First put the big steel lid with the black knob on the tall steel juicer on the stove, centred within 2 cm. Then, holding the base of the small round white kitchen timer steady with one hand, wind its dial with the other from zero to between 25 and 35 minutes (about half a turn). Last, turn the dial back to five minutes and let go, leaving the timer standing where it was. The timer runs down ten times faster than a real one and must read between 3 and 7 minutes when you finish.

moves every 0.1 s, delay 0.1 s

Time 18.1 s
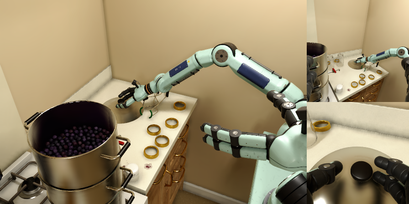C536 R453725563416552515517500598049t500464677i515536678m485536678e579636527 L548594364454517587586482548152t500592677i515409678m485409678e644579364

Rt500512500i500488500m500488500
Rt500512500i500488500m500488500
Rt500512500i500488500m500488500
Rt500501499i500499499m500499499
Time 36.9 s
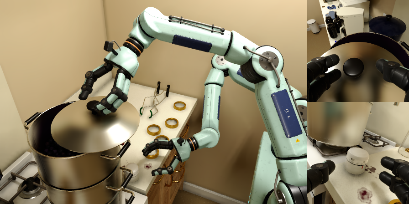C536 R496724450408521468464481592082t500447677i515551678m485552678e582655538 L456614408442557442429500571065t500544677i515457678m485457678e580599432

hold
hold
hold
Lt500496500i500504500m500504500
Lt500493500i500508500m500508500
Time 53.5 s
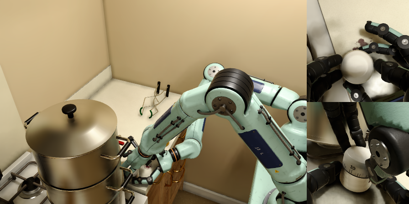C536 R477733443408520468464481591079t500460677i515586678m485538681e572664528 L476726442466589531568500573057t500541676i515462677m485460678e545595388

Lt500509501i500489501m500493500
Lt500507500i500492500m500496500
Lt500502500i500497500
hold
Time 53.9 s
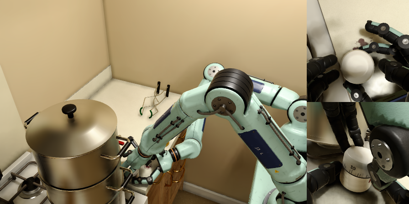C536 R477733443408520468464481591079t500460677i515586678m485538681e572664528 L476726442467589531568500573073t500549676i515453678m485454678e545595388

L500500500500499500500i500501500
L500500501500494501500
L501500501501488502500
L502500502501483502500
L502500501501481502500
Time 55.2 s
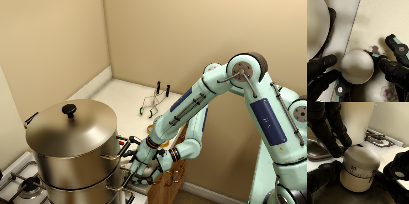C536 R477733443408520468464481591079t500460677i515586678m485538681e572664528 L476725443451587506510499600072t500548676i515453678m485454678e569600427

hold
hold
hold
Lt500497500i500503500m500503500
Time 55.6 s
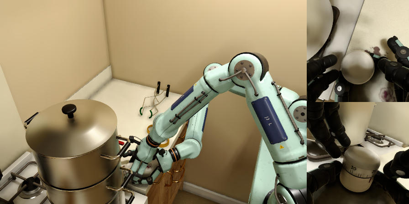C536 R477733443408520468464481591079t500460677i515586678m485538681e572664528 L476726443451587504508500600072t500548676i515453678m485454678e570600428

Lt500493500i500507500m500507500
Lt500490500i500510500m500510500
Lt500499500i500501500m500501500
Lt500494499i500505499m500505499
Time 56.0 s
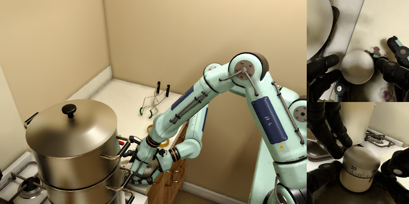C536 R476733443408520468464481591079t500460677i515586678m485538681e572664528 L476726443451587504508500600058t500541676i515460678m485460678e570600428

Lt500487497i500509498m500509498
Lt500478495i500516497m500516497
L500500500i500514497m500516497
L500500499500503500500t500479495i500514497m500518496
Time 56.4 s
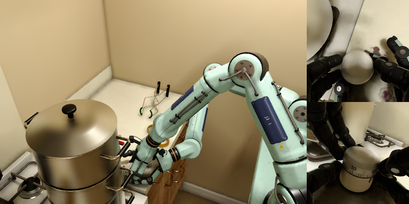C536 R477733443408520468464481591079t500460677i515586678m485538681e572664528 L476726443451587504508500600053t500538676i515464677m485462678e570600428

L500500499500508500500
L500501498500513500500
L500500498500516500500i500514497
L500500498500518500500
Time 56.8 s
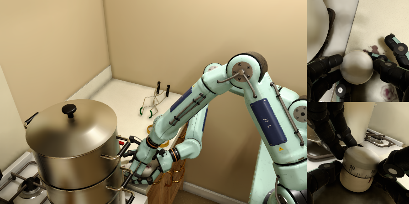C536 R477733443408520468464481591079t500460677i515586678m485538681e572664528 L476726443452587510522500598052t500538676i515464677m485462678e563597418

L500500498500518499500
L500500498500518499500
L500500498500518499500
L499500498500518499500
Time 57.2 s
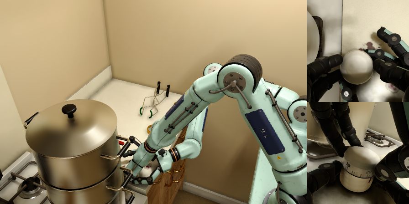C536 R477733443408520468464481591079t500460677i515586678m485538681e572664528 L476726443457587522546501589052t500538676i515464677m485462678e553594402

L499500498500518498500
L499500498499518497500
L499500499498518497500
L499500499498517498500
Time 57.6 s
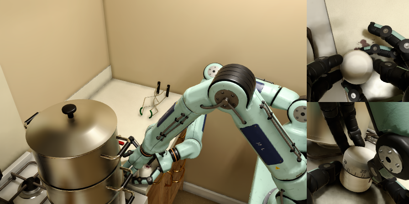C536 R476733443408520468464481591079t500460677i515586678m485538681e572664528 L476726442466589530567500575052t500538676i515464677m485462678e545595388

L499500499498515498500
L499500499499511498500
L499500499
hold
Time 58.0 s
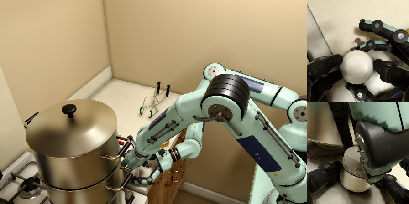C536 R476733443408520468464481591079t500460677i515586678m485538681e572664528 L476725442473590534579500561052t500538676i515464677m485462678e541597382

hold
L501500500500495500500
L501500500501488501500
L502501501502484502500
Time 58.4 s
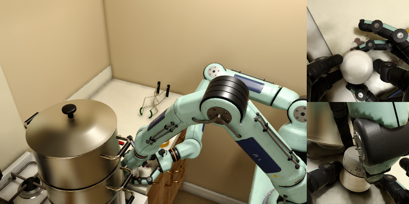C536 R476733443408520468464481591079t500460677i515586678m485538681e572664528 L476725442472590534576500565052t500538676i515464677m485462678e543596384

L502501501502482502500
L501501501501481502500
L501501501501481502500
L501501501501481502500
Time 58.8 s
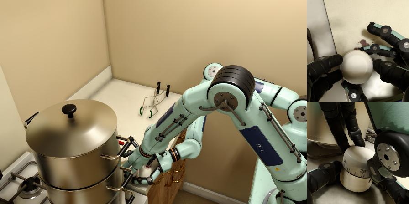C536 R477733443408520468464481591079t500460677i515586678m485538681e572664528 L476726443461588527557500582052t500538676i515464677m485462678e550594396

L501501501500480501500
L501501501499480500500
L501501502499480500500
L500501502500481500500
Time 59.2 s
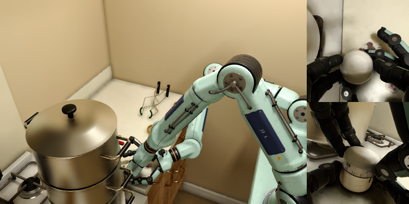C536 R477733443408520468464481591079t500460677i515586678m485538681e572664528 L476726443454587516532500595052t500538676i515464677m485462678e561596414

L500501501500481501500
L500501501500480501500
L500501502499480500500e529523544
L500501502499481500500
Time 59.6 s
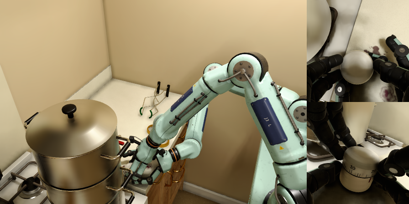C536 R477733443408520468464481591079t500460677i515586678m485538681e572664528 L476726443451587503504499600052t500538676i515464677m485462678e573603432

L500500501500481501500
L500500502500481501500
L499500502500481500500
L499500502499481500500
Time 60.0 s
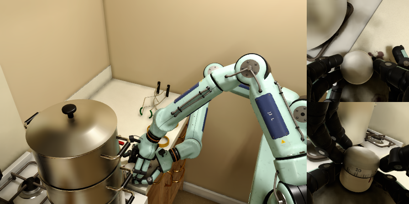C536 R477733443408520468464481591079t500460677i515586678m485538681e572664528 L476726443452587489477500597052t500538676i515464677m485462678e582615446

L499500501499480501500
L499500501500481501500
L499500501500481500500
L499500501500481500500
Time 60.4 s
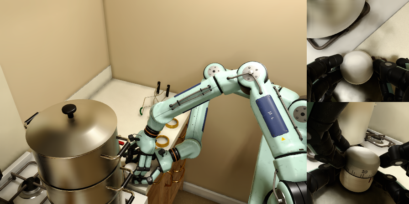C536 R477733443408520468464481591079t500460677i515586678m485538681e572664528 L476725444457587476451500587052t500538676i515464677m485462678e586628456

L499501501499481500500
L499500501500481501500
L499500501500481501500
L499501500499481501500
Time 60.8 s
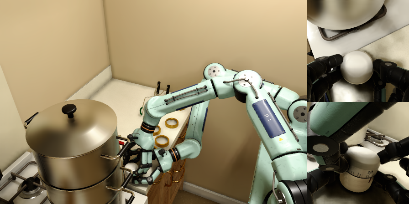C536 R477733443408520468464481591079t500460677i515586678m485538681e572664528 L475725444465587465429499570052t500538676i515464677m485462678e584639460

L498501501498481501500
L498501501497481502500
L498501501496481502500
L498501500496481502500
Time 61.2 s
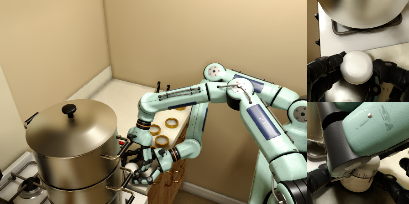C536 R477733443408520468464481591079t500460677i515586678m485538681e572664528 L475726444474585453412500548052t500538676i515464677m485462678e577649461

L498501500496482502500
L498501500497483501500
L498501500498486500500
L499501499499491500500
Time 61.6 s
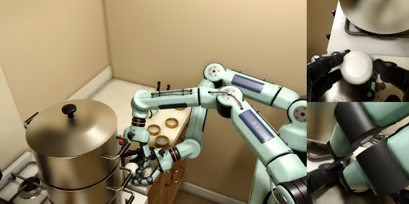C536 R477733443408520468464481591079t500460677i515586678m485538681e572664528 L475725444486582444403500524052t500538676i515465677m485462678e568656460

hold
hold
hold
Rt500500499i500505499m500492499 Lt500485496i500510498m500513498
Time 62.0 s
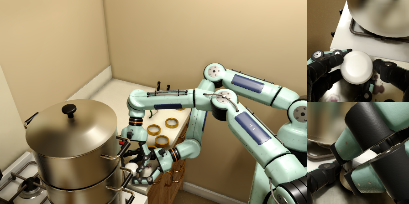C536 R477733443408520468464481591079t500460677i515586678m485538681e572664528 L475726444489581443402500518052t500538676i515465677m485462677e567656459

Rt500500499i500502500m500497500 L500500500t500495499i500503499m500505499
Rt500500501i500499500m500501500 L500499500t500501500i500499500m500499500
Rt500501501i500498501 L499498500
Rt500500501i500499500m500502499 L499494500i500499500m500499500
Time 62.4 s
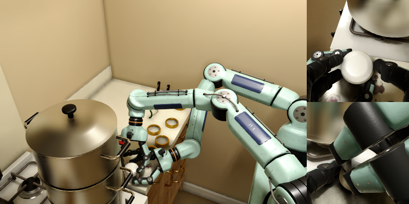C536 R477733443408520468464481591082t500458678i515587678m485539681e572664528 L475725444489581443402500519055t500540676i515464677m485461678e567656459

Rt500499500i500502500m500501500 L499490502t500500499i500499500m500499500
Rt500497499i500503500m500503500 L500484505t500503500i500497500m500497500
R501500500t500492499i500504500m500506499 L500479509t500507500i500492500m500493500
R505498501t500486499m500510498 L500476514t500510501i500489501m500490501
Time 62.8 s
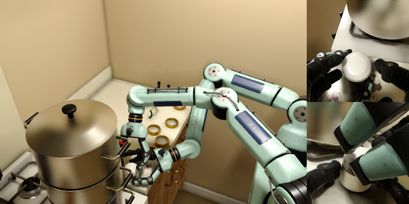C536 R477733443408520468464481591088t500455677i515590677m485542681e572664528 L474719446489581443402500519061t500542676i515461677m485458678e566653458

R509496503t500482500m500515498 L501474519i500490501m500493501
R516492506t500482499m500518498 L503473520t500505500m500496500
R523490508t500484500m500520499 L505472520i500497500
R532486511t500489499m500516499 L507471519
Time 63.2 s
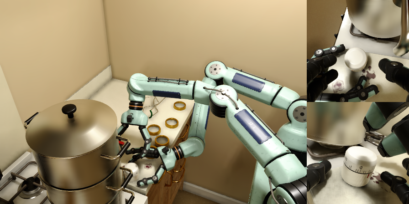C536 R483731446408521468464481591119t500434677i515591678m485561678e575662532 L476708454489581443402500519077t500550676i515452678m485451678e564649456

R539483514 L508470519t500501500
R539483514 L508472518
R534485512 L507475516
R524490508 L505483511
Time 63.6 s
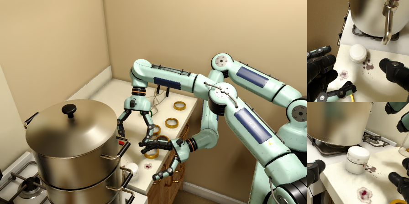C536 R499724451408521468464481591130t500428676i515591678m485570678e584655541 L479696462488581443402499519078t500551676i515451678m485450678e562646454

R514494505 L503490506
R506497502 L501496503
hold
R500500500 L500500499
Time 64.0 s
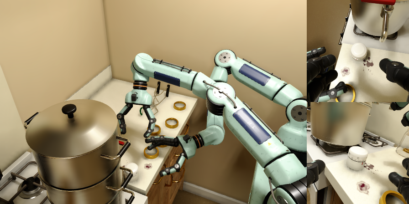C536 R503722452408521468464481591130t500428676i515591678m485570678e586654543 L480693464489581443402500519078t500551676i515451678m485450678e560645453

hold
hold
hold
hold
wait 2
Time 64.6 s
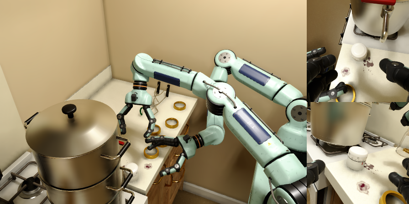C536 R502722452408520468464481591130t500428676i515591678m485570678e586654543 L480693464489581443402500519078t500551676i515451678m485450678e560645453

hold
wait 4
Ri500498500
hold
Ri500497500
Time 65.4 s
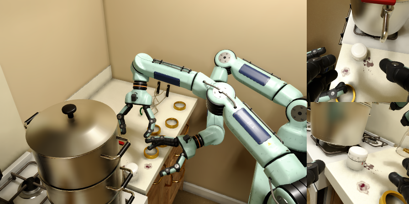C536 R502722452408520468464481591129t500428676i515590678m485570678e586654543 L480693464489581443402500519078t500551676i515451678m485450678e560645453

Ri500498500
Ri500497500
hold
Ri500497500
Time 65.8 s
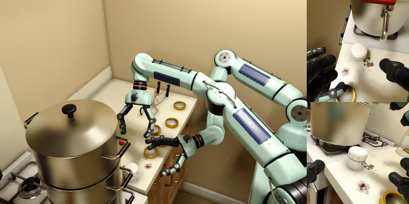C536 R502722452408520468464481591128t500428676i515586678m485570678e586654543 L480693464489581443402500519078t500551676i515451678m485450678e560645453

hold
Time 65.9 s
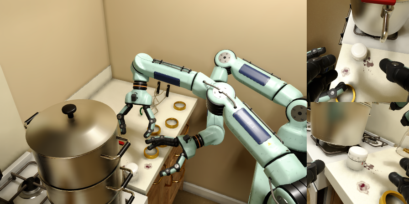C536 R502722452408520468464481591127t500428676i515586678m485570678e586654543 L480693464489581443402500519078t500551676i515451678m485450678e560645453

Ri500497500
hold
Ri500497500
Ri500497500
Ri500497500
Ri500498500
Ri500498500
Ri500498500
Ri500497500
Ri500497500
Ri500497500
Ri500497500
Ri500497500
Ri500497500
Ri500497500
done
